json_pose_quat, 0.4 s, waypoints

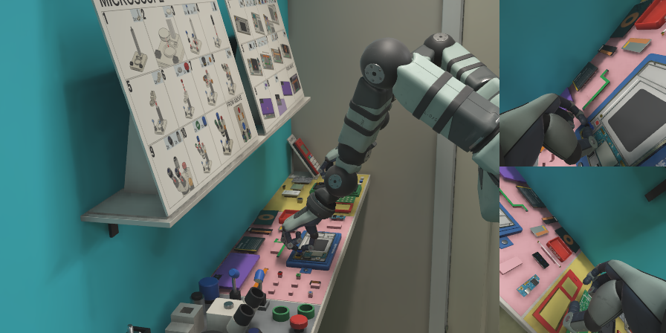R 471 -239 86, 0 1 -100, 100 1 0, 20, tips 14 16 91, 14 62 91, 5 36 62, -9 34 56. L 506 75 21, 0 0 -100, -100 -8 0, 2, tips 15 -28 91, 16 -46 92, 6 -38 53, -8 -35 47. Base. Camera 210 1266 591, 31 -91 -28, -95 -31 -5
{"right": {"position": [0.471, -0.239, 0.086], "rotation": [0.004, -0.703, -0.712, -0.002], "gripper": 0.020, "thumb": [0.014, 0.016, 0.091], "index": [0.014, 0.062, 0.091], "middle": [0.005, 0.036, 0.062], "ring": [-0.009, 0.034, 0.056]}, "left": {"position": [0.506, 0.075, 0.021], "rotation": [0.001, 0.736, -0.677, -0.001], "gripper": 0.002, "thumb": [0.015, -0.028, 0.091], "index": [0.016, -0.046, 0.092], "middle": [0.006, -0.038, 0.053], "ring": [-0.008, -0.035, 0.047]}, "base": [0.000, 0.000, 0.000]}

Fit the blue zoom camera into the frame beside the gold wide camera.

{"right": {"thumb": [0.013, 0.016, 0.090], "index": [0.013, 0.062, 0.091]}, "left": {"position": [0.507, 0.076, 0.012], "gripper": 0.000, "thumb": [0.015, -0.034, 0.088], "index": [0.017, -0.041, 0.089]}}
